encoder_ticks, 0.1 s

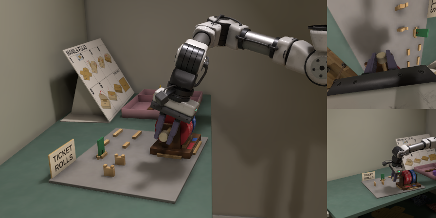R joints 22 103 -91 120 -98 85 7, 640 263 90, 33 1 -95, 94 4 33, 26. Torso joints 577. Camera 332 1039 429, 35 -89 -30, -93 -36 -2
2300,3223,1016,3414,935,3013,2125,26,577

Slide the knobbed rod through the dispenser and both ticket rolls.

2275,3222,1013,3398,934,3013,2131,19,577
